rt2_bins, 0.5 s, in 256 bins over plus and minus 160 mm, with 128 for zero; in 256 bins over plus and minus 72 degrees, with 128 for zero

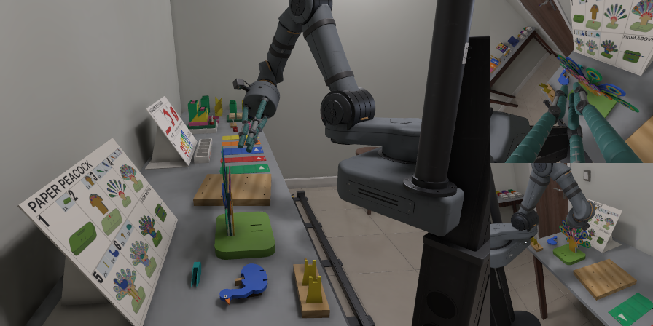R 363 274 240, -44 70 -56, 80 59 10, 14. Base. Camera -314 789 476, 76 -57 -32, -61 -79 -4

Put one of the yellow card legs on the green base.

0 128 128 128 128 128 128 227 31 196 110
